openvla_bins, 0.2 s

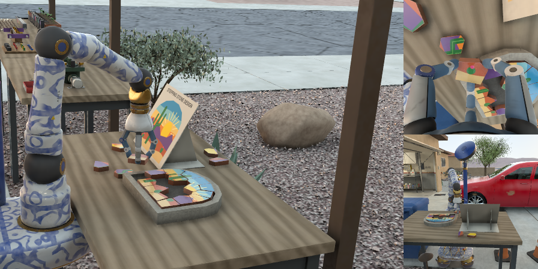R -204 70 1833, -6 95 30, 90 18 -39, 50, tips 0 -32 146, 29 17 146, -29 17 146. Base. Camera 709, 6 -95 -30

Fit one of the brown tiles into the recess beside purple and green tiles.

129 131 121 125 157 138 63 128 128 128 128 128 128 128 128 128 128 128 128
